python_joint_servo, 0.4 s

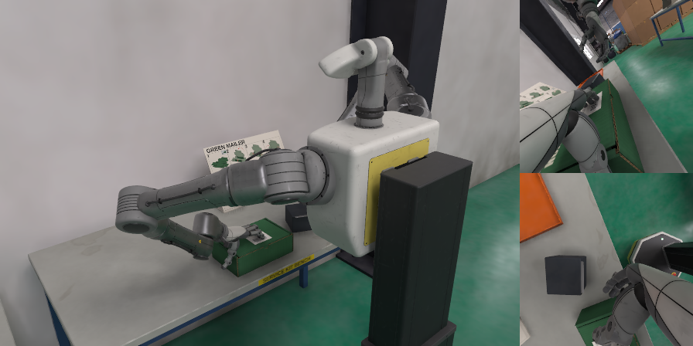R joints 96 64 -126 130 -145 36 84, 495 -224 979, 77 45 -45, -39 -23 -89, 64, tips 12 11 134, 25 91 136, 7 90 135, -12 91 132. L joints 60 51 -106 99 -9 5 66, 510 67 852, 3 -20 -98, -17 96 -21, 104, tips 6 38 115, 25 -142 112, 6 -143 112, -12 -144 108. Torso joints 837. Base. Camera -603 810 1726, 74 -55 -39, -61 -80 -3
right.servo_j([1.671, 1.124, -2.208, 2.265, -2.528, 0.631, 1.460])
right.gripper.move(0.064)
right.move_thumb(0.012, 0.011, 0.134)
right.move_index(0.025, 0.091, 0.136)
right.move_middle(0.007, 0.090, 0.135)
right.move_ring(-0.012, 0.091, 0.132)
left.servo_j([1.041, 0.883, -1.857, 1.725, -0.149, 0.080, 1.155])
left.gripper.move(0.104)
left.move_thumb(0.006, 0.038, 0.115)
left.move_index(0.025, -0.142, 0.112)
left.move_middle(0.006, -0.143, 0.112)
left.move_ring(-0.012, -0.144, 0.108)
torso.move(0.837)
base.move(0.000, 0.000, 0.000)

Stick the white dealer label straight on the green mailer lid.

right.servo_j([1.671, 1.124, -2.208, 2.264, -2.528, 0.630, 1.460])
right.move_middle(0.007, 0.091, 0.135)
left.servo_j([1.038, 0.879, -1.856, 1.718, -0.148, 0.083, 1.153])
left.move_thumb(0.006, 0.039, 0.115)
left.move_middle(0.006, -0.142, 0.112)
